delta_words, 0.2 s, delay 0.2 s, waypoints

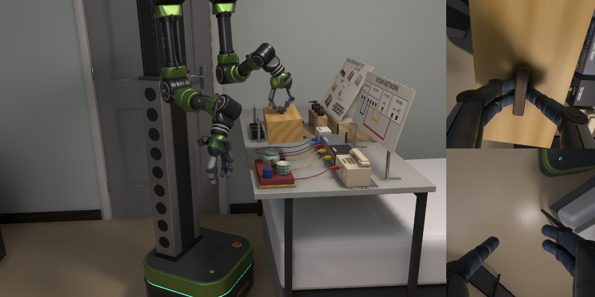R -35 543 1360, 0 100 0, 50 0 87, 59, tips 0 -39 145, 12 37 146, -12 37 147. L 226 411 1782, 0 100 1, 100 0 -2, 9, tips 0 13 144, 12 -13 146, -12 -13 146. Base. Camera 654, -1 31 95, 100 4 0

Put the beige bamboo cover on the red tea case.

R right 0 tipnear 1 open 1t500501500i500500500m500500500 L left 40 near 120 cw 2 close 9t500473484i500522490m500523489 B500500500
